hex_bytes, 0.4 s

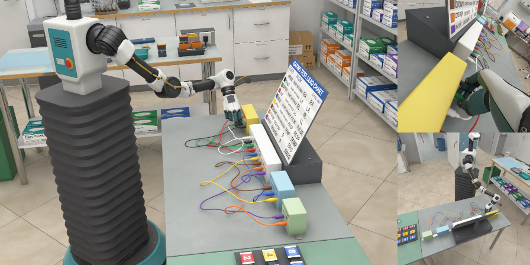R 129 932 1976, 11 99 0, 8 -1 -100, 5, tips 14 36 124, 25 58 126, 5 55 125, -10 40 60, -21 39 54. Base. Camera 969, -3 44 90, 100 6 0

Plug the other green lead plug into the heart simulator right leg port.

8797E0803804806800FFF80080080080080080080080080080180B7EA7FC80D7F07FE8037FF
